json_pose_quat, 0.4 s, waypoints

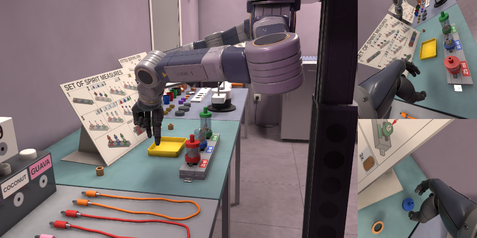R 692 -280 62, 0 0 -100, 91 42 0, 56, tips 15 11 124, 24 82 125, 6 82 125, -10 40 66, -22 39 59. L 393 268 134, 0 0 -100, -49 87 0, 52, tips 15 -13 124, 23 -80 125, 6 -80 125, -10 -41 66, -22 -39 59. Base. Camera 98 1115 447, 24 -93 -28, -97 -24 -4
{"right": {"position": [0.692, -0.280, 0.062], "rotation": [0.002, 0.538, 0.843, -0.001], "gripper": 0.056, "thumb": [0.015, 0.011, 0.124], "index": [0.024, 0.082, 0.125], "middle": [0.006, 0.082, 0.125], "ring": [-0.010, 0.040, 0.066], "little": [-0.022, 0.039, 0.059]}, "left": {"position": [0.393, 0.268, 0.134], "rotation": [0.000, 0.255, -0.967, -0.001], "gripper": 0.052, "thumb": [0.015, -0.013, 0.124], "index": [0.023, -0.080, 0.125], "middle": [0.006, -0.080, 0.125], "ring": [-0.010, -0.041, 0.066], "little": [-0.022, -0.039, 0.059]}, "base": [0.000, 0.000, 0.000]}

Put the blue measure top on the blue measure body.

{"right": {"position": [0.692, -0.280, 0.017], "little": [-0.021, 0.039, 0.059]}, "left": {"thumb": [0.016, -0.013, 0.124], "index": [0.024, -0.080, 0.125], "middle": [0.006, -0.081, 0.125], "little": [-0.021, -0.040, 0.059]}}
